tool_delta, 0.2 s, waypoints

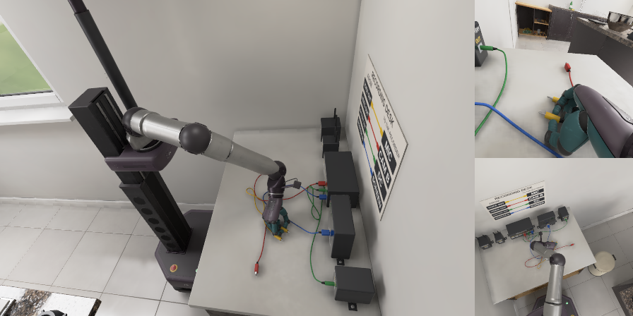R 19 914 536, 30 91 -31, -64 -5 -77, 2, tips 18 34 106, 19 58 108, 6 44 74, -10 40 66, -22 39 60. Base. Camera 911, -12 68 73, 98 18 0

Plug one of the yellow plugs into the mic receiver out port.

R499500502505500503498t500500499i500497498m500500499r500500501l500500500 B500500500
